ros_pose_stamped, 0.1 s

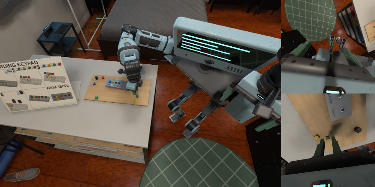R 481 -188 67, 0 0 -100, -78 -62 0, 24. L 355 248 373, 0 0 -100, 0 -100 0, 110. Base. Camera 693 236 766, -27 -47 -84, -83 56 -4
right_pose: {position: {x: 0.4811, y: -0.1875, z: 0.0666}, orientation: {x: 0.901, y: -0.434, z: 0.001, w: 0.002}}
right_gripper: {position: 0.0235}
left_pose: {position: {x: 0.3546, y: 0.2483, z: 0.3730}, orientation: {x: -1.000, y: 0.000, z: 0.000, w: 0.000}}
left_gripper: {position: 0.1100}
base: {forward: 0.0000, left: 0.0000, turn_left: 0.000}

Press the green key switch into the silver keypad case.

right_pose: {position: {x: 0.4782, y: -0.1779, z: 0.0506}, orientation: {x: 0.899, y: -0.437, z: 0.001, w: 0.002}}
left_pose: {position: {x: 0.3546, y: 0.2480, z: 0.3728}, orientation: {x: -1.000, y: 0.000, z: 0.000, w: 0.000}}
base: {forward: 0.0001, left: 0.0001, turn_left: 0.000}
